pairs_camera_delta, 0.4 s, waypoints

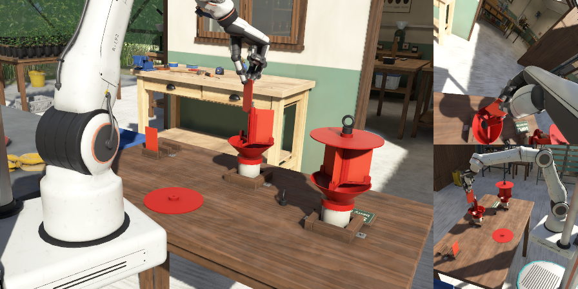R 99 -215 1310, 3 95 32, 88 -17 44, 0, tips 22 56 177, 34 77 178, 9 74 178, -14 61 80, -31 59 72. Base. Camera 1392, 4 -95 -31

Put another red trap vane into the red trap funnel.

position x=-1 y=+45 z=+14 thumb thumb_x=+2 thumb_y=+19 thumb_z=-7 index index_x=-2 index_y=-7 index_z=-3 middle middle_x=-1 middle_y=-11 middle_z=-6 ring ring_x=+0 ring_y=+0 ring_z=+0 little little_x=+1 little_y=+0 little_z=+0 | base forward=+0 left=+0 turn_left=+0.0
